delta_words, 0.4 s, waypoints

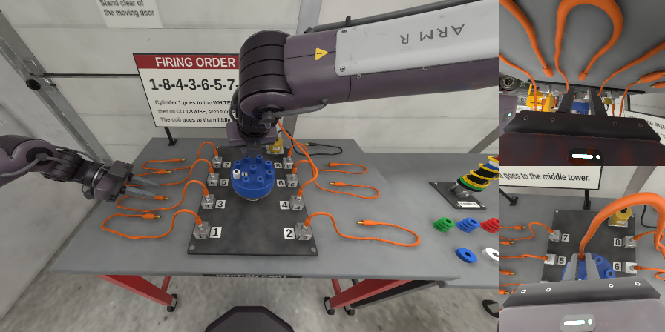R -5 290 384, -10 83 55, 99 0 17, 13. L -300 407 322, 83 56 7, -9 0 100, 28. Base. Head 0 43. Camera 444, 0 69 73, 100 0 0

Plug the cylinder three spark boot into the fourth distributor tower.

R right 1 down 11 tipaway 0 close 12 L right 2 down 30 near 1 tipaway 0 B500500500 E500500
